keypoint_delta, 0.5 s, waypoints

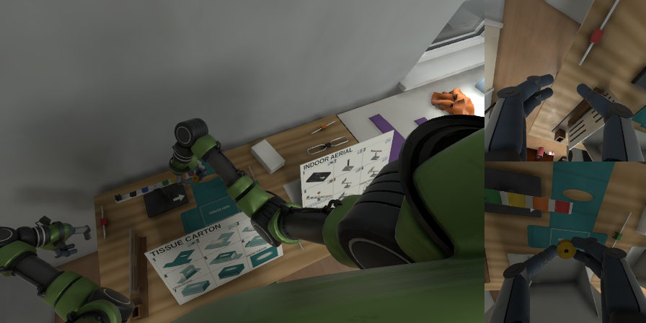R -177 744 358, 12 99 1, 80 -10 59, 19, tips 0 -19 145, 12 17 145, -12 18 146. L -572 817 142, 0 100 0, 72 0 69, 36, tips 0 27 145, 12 -26 146, -12 -26 146. Base. Camera 1708, 0 87 50, 100 0 0

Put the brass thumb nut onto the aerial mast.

R378491484518499519473501517t500513495i500489496m500488496 L500500500503500503497500497t500500499i500500500m500500500 B500500500
